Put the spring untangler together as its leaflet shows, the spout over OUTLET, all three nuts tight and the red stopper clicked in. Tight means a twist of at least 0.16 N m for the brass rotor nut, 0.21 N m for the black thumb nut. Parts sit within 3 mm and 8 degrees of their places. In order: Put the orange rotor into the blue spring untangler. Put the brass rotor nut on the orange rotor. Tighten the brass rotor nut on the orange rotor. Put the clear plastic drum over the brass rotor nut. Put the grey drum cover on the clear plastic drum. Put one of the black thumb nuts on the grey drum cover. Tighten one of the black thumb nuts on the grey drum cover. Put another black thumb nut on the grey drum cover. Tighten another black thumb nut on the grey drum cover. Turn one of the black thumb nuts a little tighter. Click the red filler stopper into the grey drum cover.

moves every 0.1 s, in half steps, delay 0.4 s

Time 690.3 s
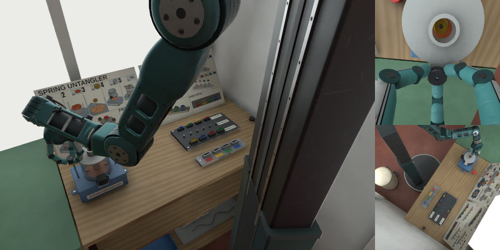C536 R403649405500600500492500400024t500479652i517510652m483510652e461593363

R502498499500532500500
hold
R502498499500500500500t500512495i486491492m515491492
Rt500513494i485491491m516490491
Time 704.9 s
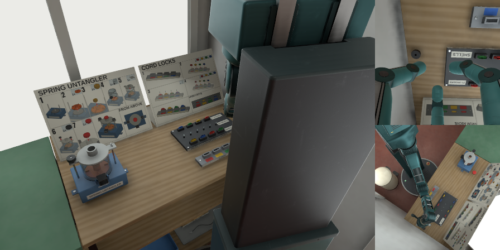C536 R569650498500600500400500494042t500471652i525514652m475515653e542621438

R500544500e500544500
R500542500e500542500
R500538500e500540500
R500532500e501538502
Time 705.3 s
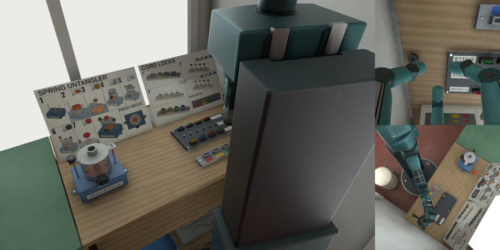C536 R569659498500600500400500494042t500471652i525514652m475515653e542630439

R500524500e500534504
R500516500
hold
hold
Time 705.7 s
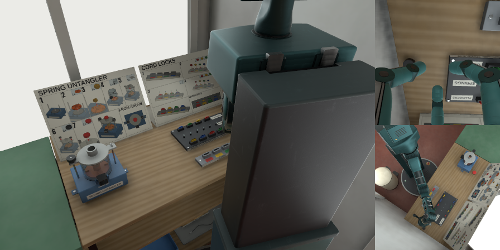C536 R569667498500600500400500494042t500471652i525514652m475515653e542639439

R499502498
hold
hold
R504500505502506499500
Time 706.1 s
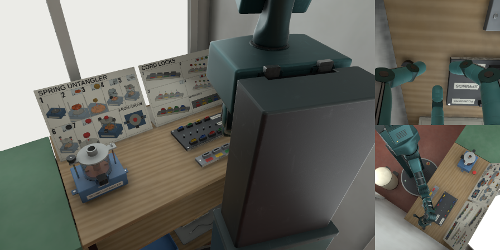C536 R569669498500600500400500494042t500471652i525514652m475515653e542641439

R509500509502514499500
R515502517503524496500
R517504523505530496500
R518504525505534496500
R518504525505534496500
R518506525506534495500
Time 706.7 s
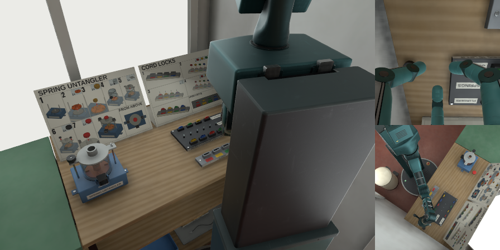C536 R570669499501600501400501501042t500471652i525514652m475515653e543639441

R520510524506532495500
R520516524505526496500
R519520526504520498500
R517522521502512499500
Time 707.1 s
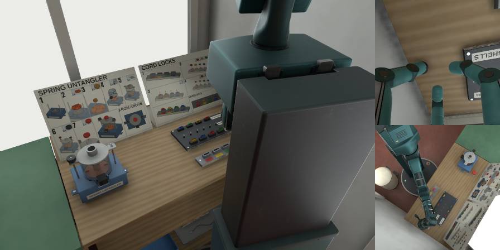C536 R574670505505600503403504525042t500471652i525514652m475515653e544633446

R511520515
R505516506
R502510504
hold
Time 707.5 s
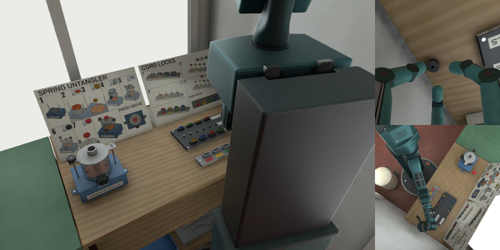C536 R578673510508600505409505542042t500471652i525514652m475515653e546625450

hold
hold
hold
R503510501
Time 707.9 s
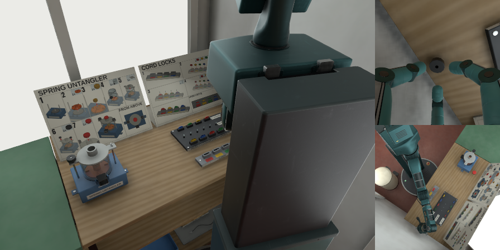C536 R579676511508600505410505543042t500471652i525514652m475515653e547624451

R504520500
R503528501
R501532502
R500528500
R500520500
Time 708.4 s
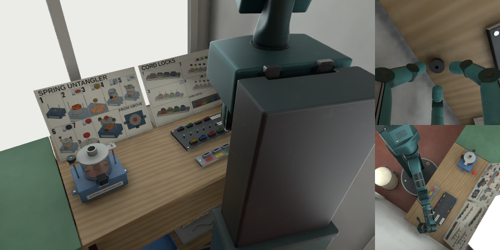C536 R580678511508600505410505543042t500471652i525514652m475515653e547623451

R500510500
hold
hold
Rt500503500i498499500m503498500
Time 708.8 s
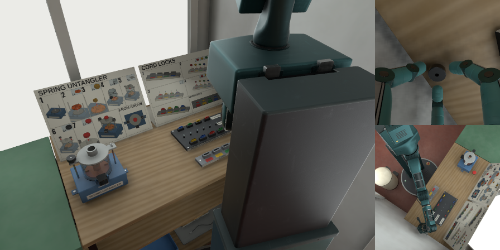C536 R580684511508600505410505543042t500471652i525514652m475515653e547623451

Rt500505500i496498500m505497500
Rt500505500
Rt500505500i496498500m505497500
Rt500505500i496498500m505497500
Rt500505500i496498500m505497500
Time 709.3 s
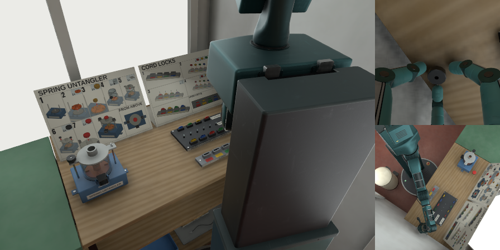C536 R580684512508600505410505543037t500474652i524514652m477513653e547623452

Rt500500499i496498500m501500499
Rt500502499i497499499m504498498
Rt500507497i493496496m510494495
Rt500511496i489493494m514492493
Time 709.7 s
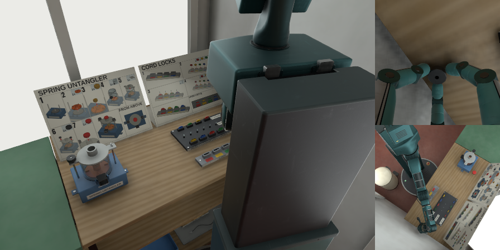C536 R580684512508600505410505543028t500479653i520511653m481511653e547623452

Rt500508497i491495496m511494495
hold
hold
R500498500i491495496
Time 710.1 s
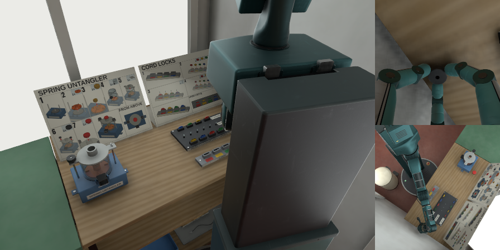C536 R580684512508600505410505543025t500480652i518511652m482510652e547623452

R500492500e499498498
R500482500e499488498
R500472500e499474498
R500462500e499466498
R499454498e499464498
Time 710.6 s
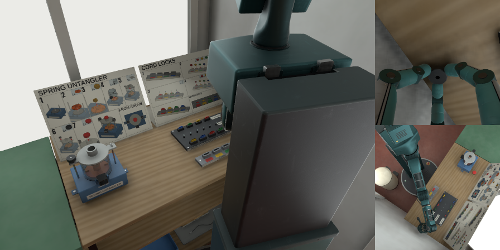C536 R580684512508600505410505543025t500480652i518511652m482510652e547623451

R499450498e499462498
R500456500e499460498
R500462500e500462500
R500464500e500462500
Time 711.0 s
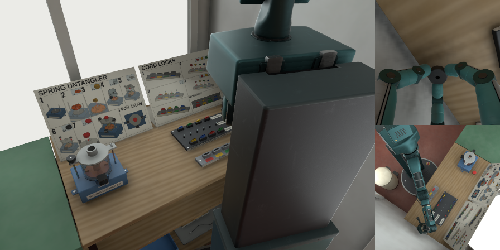C536 R580677512508600505410505543025t500480652i518511652m482510652e547617451

R500460500e499462498
R500462500e499462498
R500462500e499462498
R500464500e500462500
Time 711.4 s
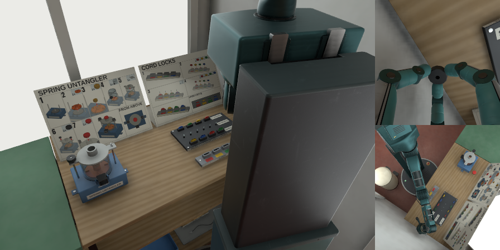C536 R580668511508600505410505543025t500480652i518511652m482510652e547608451

R500464500e500462500
R500464500e499462498
R500462500e499462498
R500462500e499462498
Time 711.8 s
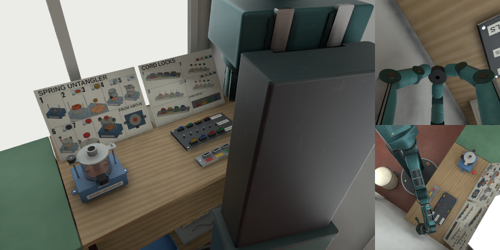C536 R580660511508600505410505543025t500480652i518511652m482510652e547600451

R500462500e499462498
R500462500e499462498
R500462500e499462498
R500462500e499462498
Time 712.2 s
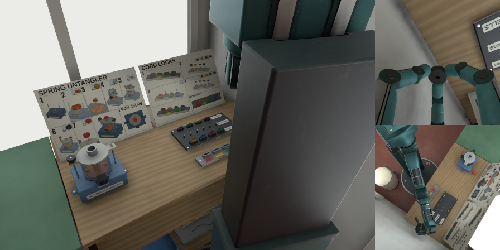C536 R580652512508600505410505543025t500480652i518511652m482510652e547592451

R500462500e499462498
R500464500e499462498
R500462500e499462498
R498462501e499462498
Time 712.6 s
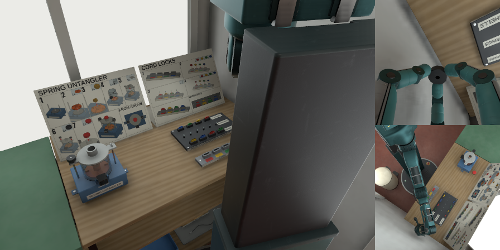C536 R580644512508600505410505543025t500480652i518511652m482510652e547584451

R500462500e499464498
R500464500e499464498
R500466500e499464498
R500466500e499464498
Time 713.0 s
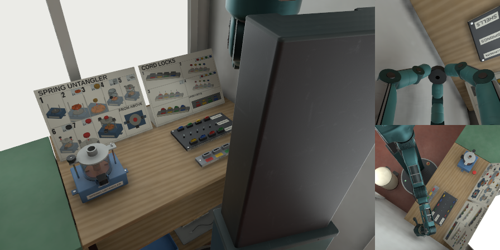C536 R580636512508600505410505543025t500480652i518511652m482510652e547576451

R500464500e499464498
R500464500e499464498
R499466498e499464498
R500474500e500460500
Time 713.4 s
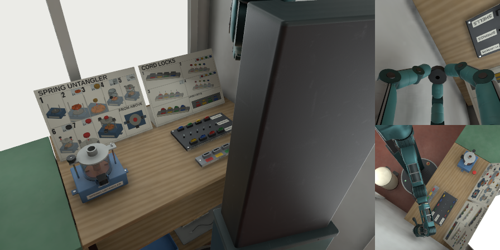C536 R580629512508600505410505543025t500480652i518511652m482510652e547569451

R500486500e500472500
Ri491494495m509494496e499488498
hold
hold
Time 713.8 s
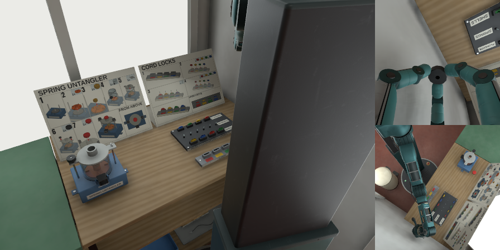C536 R580622511508600505410505543025t500480652i518511652m482510652e547561451

R486500493500492500500
R470500483500482500500
R450504469500472500500t500508497i491494496m510493496
R439504460500466500500
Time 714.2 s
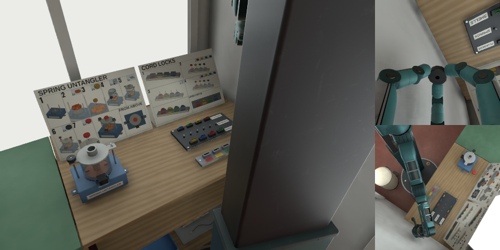C536 R580621511508600505410505543025t500480652i518510652m482510653e547560451

R433506457500462500500t500509496i490493495m511493495
R434504458500460500500t500510496i489492494m512492494
R434506458498460501500t500511496i487492494m514491493
R432506459498462501500m514491493
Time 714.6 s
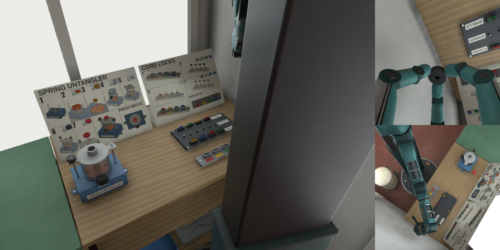C536 R573621507507600506404505529025t500480652i518510652m482510653e541575442

R432506459500462500500i487492494m514491493
R432506459500462500500t500510496i489493495m512492494
R434506458498460501500t500511495i487492493m513491493
R434506458498460501500t500507497i491494496m509494496
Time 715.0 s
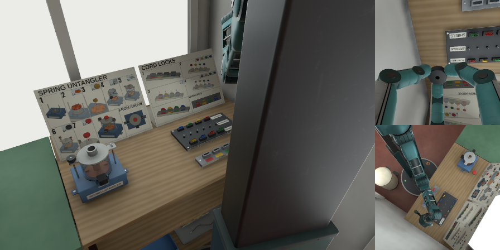C536 R558623499505600508400505501024t500480652i518510652m482510653e535587430

R435506460500462500500i491494496m509494496
R433506461500462500500i492494496m509493496
R433506461498462501500i491494495m509493495
R434506458498462501500
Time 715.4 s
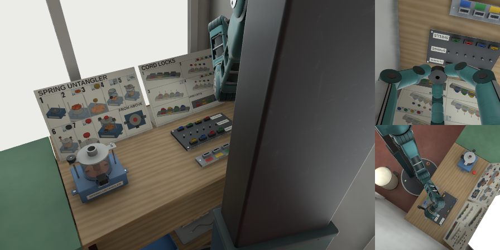C536 R544624490503600509404505472024t500480652i518510652m482510653e530594418

R434506458498460501500
R432506459500460500500
R433506461500462500500i492494496m509493495
R434506458498462501500
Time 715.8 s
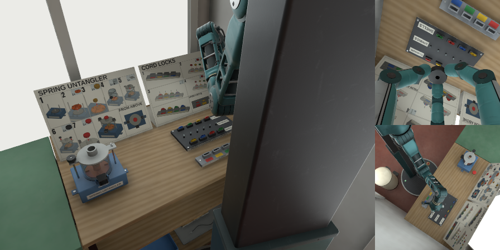C536 R530625482501600509415506447025t500480652i518510652m482510653e526599408

R435506460499462503500
R433506461499460503500
R432506459500460500500i492494496m509493495
R434506458500462500500i492494496m509493495
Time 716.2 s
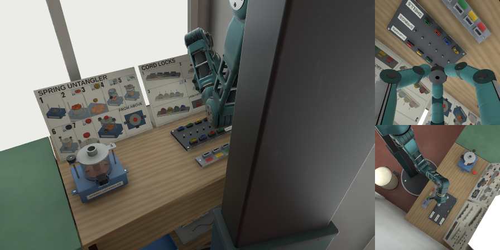C536 R516626473499600509434506425025t500480652i518510652m482510653e525602399

R434506458498462501500i492494496m509493495
R433506461498462501500i492494496m509493496
R433506461498462501500i492494496m509493496
R432506459500460500500i492494496m509493496
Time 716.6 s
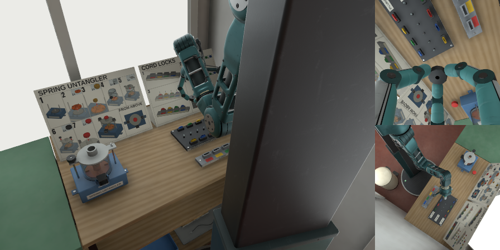C536 R501628465497600508458506409025t500480652i518510652m482510653e524603393

R434506458501460502500i492494496m509493495
R435504460499462503500i492494496m509493495
R433504461498462501500t500509496i490493496m511492495
R433506461498460501500i491494496m510493495
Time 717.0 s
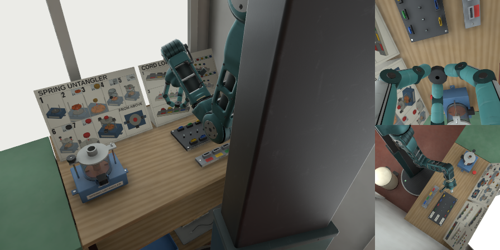C536 R487629456495600506485505401025t500480652i518510652m482510653e523604389

R433506461500460500500t500508496i492494496m509493496
R432506459500462500500i492494496m509493496
R432506459499462503500i491494496m509493496
R434506458498462501500i491494496m509493496
